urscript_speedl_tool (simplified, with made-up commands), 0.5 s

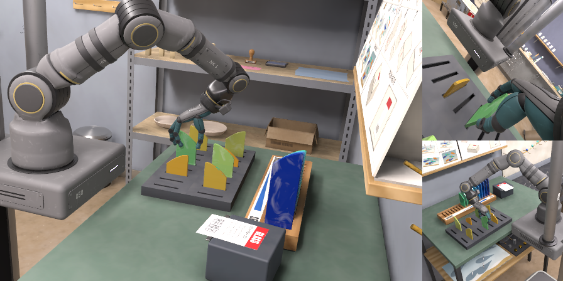R -30 415 1125, 0 100 0, -99 0 12, 41, tips 14 11 105, 18 56 104, 3 74 106. Base. Camera 498, 3 34 94, 100 -8 0

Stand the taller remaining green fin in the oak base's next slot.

speedl(in_tool([0.000, 0.000, -0.045, 0.00, 0.00, 0.02]), a=5)
rq_move(172)
set_thumb([0.000, 0.000, 0.000])
set_index([0.000, 0.000, 0.000])
set_middle([0.000, 0.000, 0.000])
set_base([0.000, 0.000, 0.000])
